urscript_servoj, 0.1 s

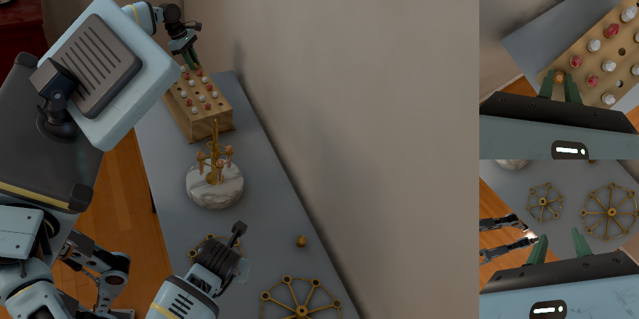R joints 110 54 -76 114 98 -75 -19, 478 -170 223, 9 43 -90, 98 -21 0, 46. L joints -40 71 65 72 109 -72 -65, 313 737 119, 43 -19 -88, -41 -91 -1, 21. Torso joints 405. Base. Camera 481 -730 1220, 1 67 -74, 100 3 5
servoj([1.9248, 0.9467, -1.3265, 1.9973, 1.7190, -1.3120, -0.3255]) # right
rq_move(148) # right
servoj([-0.7009, 1.2354, 1.1411, 1.2583, 1.8969, -1.2503, -1.1336]) # left
rq_move(207) # left
set_torso([0.405])
set_base([0.000, 0.000, 0.0000])

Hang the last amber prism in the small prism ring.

servoj([1.9245, 0.9476, -1.3264, 1.9977, 1.7192, -1.3118, -0.3259]) # right
servoj([-0.7021, 1.2311, 1.1857, 1.2696, 1.8761, -1.2868, -1.1130]) # left
rq_move(255) # left
set_base([0.000, 0.000, 0.0001])
